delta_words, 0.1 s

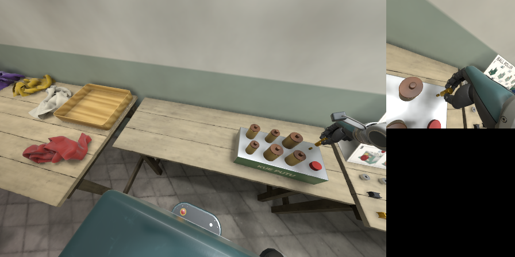R 527 451 257, -1 100 1, 58 0 81, 10, tips 15 33 124, 23 58 125, 6 57 125, -10 43 56, -22 42 51. Base. Camera 619, 0 82 57, 100 0 0

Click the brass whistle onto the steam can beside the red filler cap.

R right 1 down 13 away 1 close 10t501512496i500494498m500495498r500499500l500500500 B500500500
